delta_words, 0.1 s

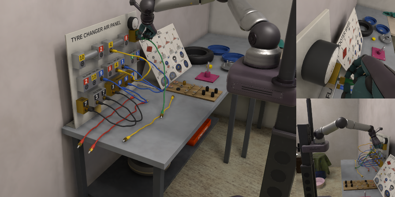R -38 510 1705, -43 90 10, 55 18 82, 1, tips 13 36 105, 18 58 108, 7 45 62, -10 43 56, -22 42 51. Base. Camera 1616, 0 45 89, 100 -1 0

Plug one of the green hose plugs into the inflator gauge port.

R left 11 up 2 away 4 tipaway 0 close 1t506519489i504480486m500500500r500500500l501499501 B500500500
